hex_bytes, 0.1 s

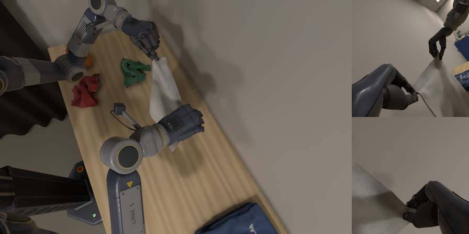R 88 469 202, 44 85 30, 70 -53 48, 0, tips 15 37 126, 22 51 126, 3 52 126, -12 47 121, -28 49 109. L -26 469 429, 57 71 -41, -58 70 41, 0, tips 16 -39 126, 16 -54 126, 7 -45 63, -10 -43 56, -22 -42 51. Base. Camera 950, 9 91 40, 100 -10 0

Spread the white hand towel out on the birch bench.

7E38A987C7E4807804FFF8008008008008008008008008008008008008008008007457C985B8007C37C4FFF800800800800800800800800800800800800800800800800800800
